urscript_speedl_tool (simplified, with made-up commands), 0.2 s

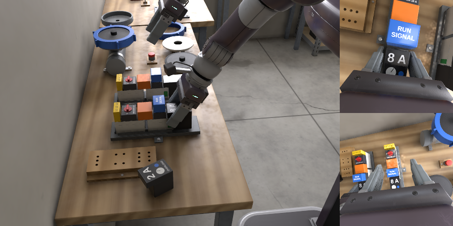R -61 377 852, -58 81 -7, -9 2 100, 65. L -9 540 675, -53 85 -5, -9 0 100, 58. Base. Camera 590, -2 62 78, 100 3 0

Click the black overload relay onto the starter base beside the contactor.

right: speedl(in_tool([-0.002, -0.002, -0.004, 0.00, 0.00, 0.00]), a=5)
right: rq_move(79)
left: speedl(in_tool([0.000, -0.004, 0.002, 0.00, 0.01, 0.01]), a=5)
left: rq_move(65)
set_base([0.000, 0.000, 0.00])
